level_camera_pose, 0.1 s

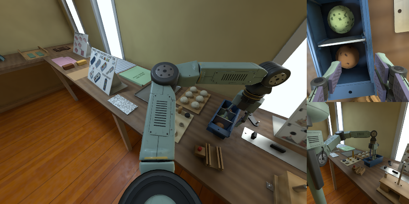R 401 414 325, 0 100 0, 63 0 -78, 48. Base. Camera 533, 0 68 73, 100 0 0
R600603331500600500563500422048 B500500500

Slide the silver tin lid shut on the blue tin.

R607603328500600500549500413048
